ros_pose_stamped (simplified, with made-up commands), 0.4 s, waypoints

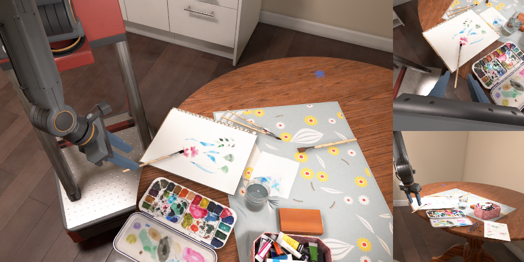R 466 91 78, 1 50 -87, 100 -1 1, 54. Camera 1039 70 897, -57 22 -79, 38 93 -1
pose: {position: {x: 0.4658, y: 0.0905, z: 0.0782}, orientation: {x: -0.685, y: -0.682, z: -0.184, w: 0.179}}
gripper: {position: 0.0539}

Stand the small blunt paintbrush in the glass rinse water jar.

pose: {position: {x: 0.4635, y: 0.0915, z: 0.0578}, orientation: {x: -0.684, y: -0.683, z: -0.184, w: 0.180}}
gripper: {position: 0.0359}
